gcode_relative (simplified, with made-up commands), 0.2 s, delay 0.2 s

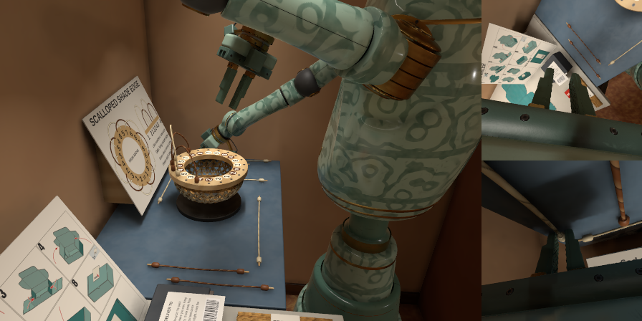R 624 -292 16, 71 5 -70, -5 100 2, 12. L 340 167 405, 31 35 -88, -66 -59 -47, 24. Base. Camera 92 882 651, 26 -85 -46, -95 -30 3

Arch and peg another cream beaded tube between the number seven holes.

T1 G91 G1 X-0.2 Y0.5 Z10.2 A-0.3 B1.2 C0.0 S0.0
